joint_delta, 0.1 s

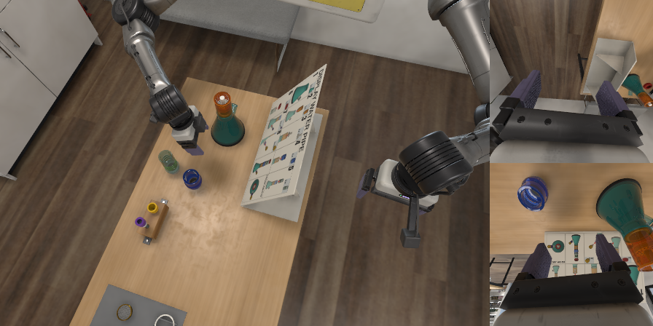R joints 54 46 -65 102 78 -82 123, 499 -213 196, -4 26 -96, -96 -27 -3, 76. L joints 69 41 -51 94 74 -115 44, 562 276 388, 0 0 -100, 0 -100 0, 94. Torso joints 482. Base. Camera 828 97 991, -35 -18 -92, -37 93 -4

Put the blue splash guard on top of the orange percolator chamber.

R517443464395441495410500 B500500500
